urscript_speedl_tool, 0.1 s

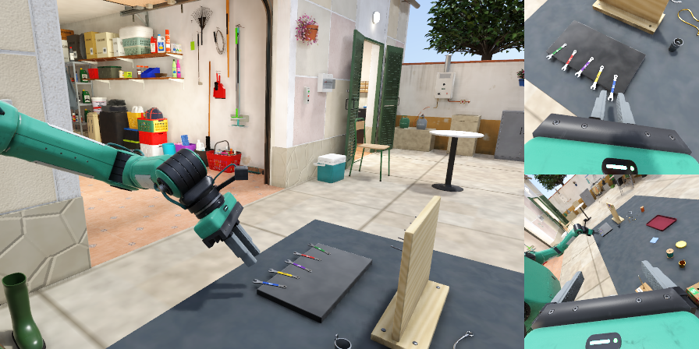R -479 56 -72, 64 39 66, 56 35 -75, 110. L -18 313 597, 62 79 -1, -22 15 -96, 20. Camera 388, 0 24 97, 100 -1 0

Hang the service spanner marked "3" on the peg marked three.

speedl(in_tool([0.000, 0.000, 0.000, 0.00, 0.00, 0.00]), a=5) # right
rq_move(0) # right
speedl(in_tool([0.023, -0.004, 0.032, -0.11, -0.45, 0.01]), a=5) # left
rq_move(209) # left
